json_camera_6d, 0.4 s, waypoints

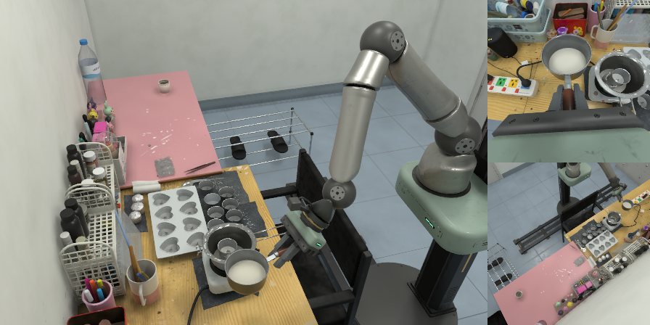R 80 235 1036, -64 74 21, -42 -56 71, 19. Base. Camera 1011, 0 -79 -62
{"arm": {"position": [0.080, 0.235, 1.036], "rotation": [-0.645, -0.369, -0.669, -0.419, -0.561, 0.714], "gripper": 0.019}, "base": [0.000, 0.000, 0.000]}

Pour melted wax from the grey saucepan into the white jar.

{"arm": {"position": [0.079, 0.231, 1.033], "rotation": [-0.642, -0.374, -0.670, -0.418, -0.561, 0.714], "gripper": 0.000}, "base": [0.000, 0.000, 0.000]}
